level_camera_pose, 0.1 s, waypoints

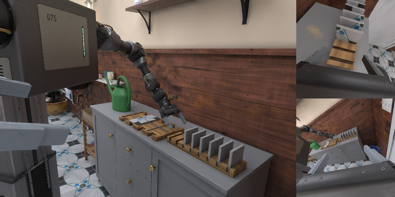R -138 70 221, 57 34 75, 71 26 -66, 110. L 174 400 1003, 48 67 -56, -77 1 -64, 110. Base. Camera 505, 0 24 97, 100 -2 0
R465518305557534575571526434110 L544600501548567444423501436110 B500500500

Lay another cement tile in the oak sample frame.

L551604492554547430421500439110
